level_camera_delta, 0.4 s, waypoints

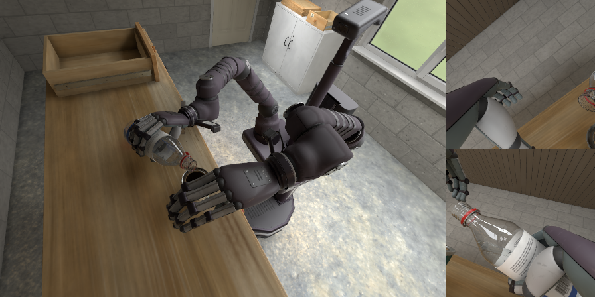R -153 466 327, -48 46 -74, -46 -86 -23, 29, tips 16 21 138, 21 67 139, 4 64 139, -12 69 135, -28 83 120. L -7 382 153, -59 77 -24, 71 64 29, 103, tips 15 17 140, 21 -101 141, 4 -101 141, -13 -101 136, -28 -104 121. Camera 973, 8 79 61, 100 -10 0

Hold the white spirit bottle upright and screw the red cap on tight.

R501500501501500500485t501520497i499485497m500496499r500497499l500498500 L500500500500500500501t500501500m500500500r500500500l500500500
